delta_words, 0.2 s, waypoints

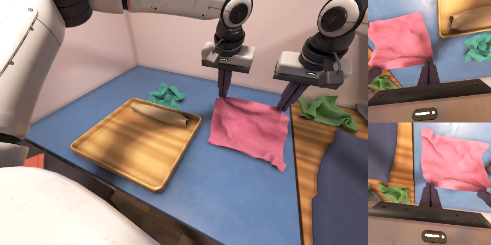R 302 274 380, 14 94 31, -91 0 42, 2. L 135 275 459, 15 94 30, -90 1 43, 2. Base. Head 32 42. Camera 397, 0 67 74, 100 0 0

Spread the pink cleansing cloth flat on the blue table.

R left 7 up 31 near 20 tipnear 1 open 1 L left 8 up 31 near 20 tipaway 0 open 1 B500500500 E501500
